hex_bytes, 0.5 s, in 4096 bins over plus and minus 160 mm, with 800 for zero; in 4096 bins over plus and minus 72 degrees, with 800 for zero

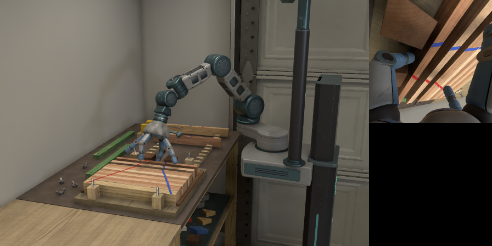R -153 593 1549, -27 87 -40, -48 -48 -73, 94, tips 0 -56 157, 124 0 138, 0 56 158, -124 0 138. Base. Camera 679, 0 27 96, 100 1 0

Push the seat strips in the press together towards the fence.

87D95596F800800800694800800800800800800800800800800800800800800800
